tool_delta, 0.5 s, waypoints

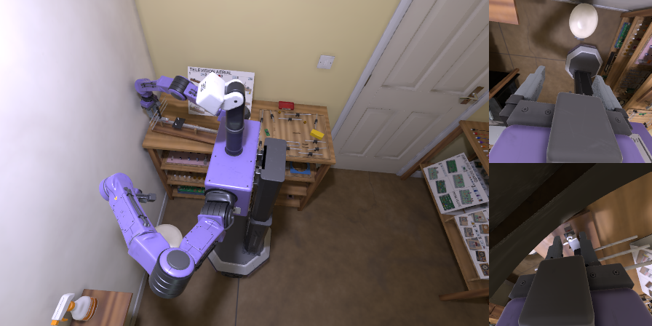R -495 1125 1093, 0 100 0, 44 0 90, 35. L -357 911 363, 0 100 0, 13 0 99, 94. Base. Camera 1233, 5 83 55, 100 -6 0

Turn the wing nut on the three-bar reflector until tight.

R500500500500500340500 L500500500 B500500500
